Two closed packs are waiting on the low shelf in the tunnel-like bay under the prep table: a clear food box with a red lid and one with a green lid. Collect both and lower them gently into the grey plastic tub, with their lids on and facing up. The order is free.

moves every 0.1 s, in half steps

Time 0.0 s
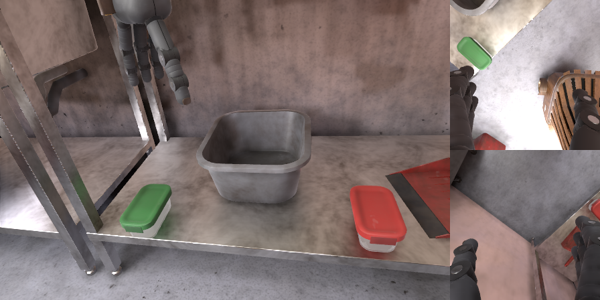C531 R607518264500600500447500585126t500425645i523574647m500574647r477574647e538488221 L471530356500600500553500415126t500576645i523426647m500426647r477426647e387471341

hold
E490491
E467471
E442448
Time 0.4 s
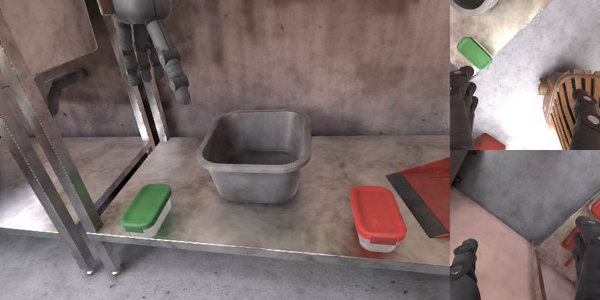C531 R607518264500600500447500585126t500425645i523574647m500574647r477574647e538488221 L471530356500600500553500415126t500576645i523426647m500426647r477426647e387471341

E430437
E441447
hold
hold
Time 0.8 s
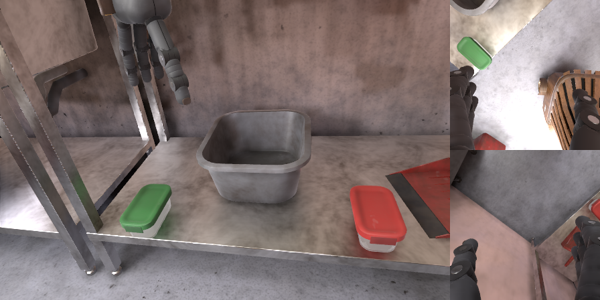C531 R607518264500600500447500585126t500425645i523574647m500574647r477574647e538488221 L471530356500600500553500415126t500576645i523426647m500426647r477426647e387471341

hold
hold
hold
hold
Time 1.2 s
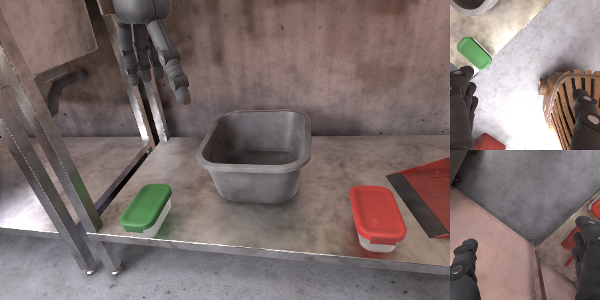C531 R607518264500600500447500585126t500425645i523574647m500574647r477574647e538488221 L471530356500600500553500415126t500576645i523426647m500426647r477426647e387471341

hold
R500502500 L500502500
R500512500e500512500 L500512500e500512500
R500524500e500526500 L500524500e499526503
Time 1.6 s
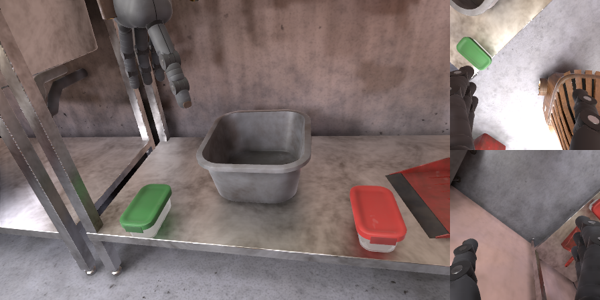C531 R607520264500600500447500585126t500425645i523574647m500574647r477574647e538489221 L471532356500600500553500415126t500576645i523426647m500426647r477426647e387472341

R500536500e500538500 L500536500e500538500
R500546500e499542498 L500546500e501546494
R499552498e496544498 L500552500e502552489
R500546500e499542498 L499546498e500546493
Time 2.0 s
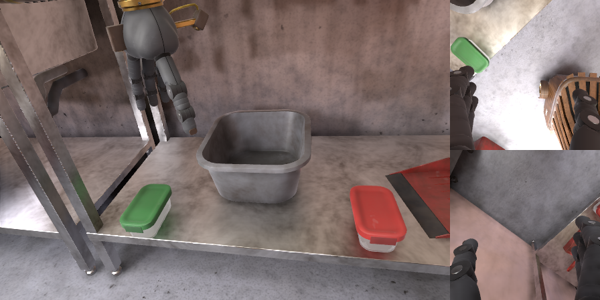C531 R607531264500600500447500585126t500425645i523574647m500574647r477574647e538498221 L471543356500600500553500415126t500576645i523426647m500426647r477426647e387482339

R500540500e500540500 L500540500e499542498
R500540500e500540500 L500540500e500540500
R500538500e500540500 L500538500e499538503
R500538500e500540500 L500536500e499538503
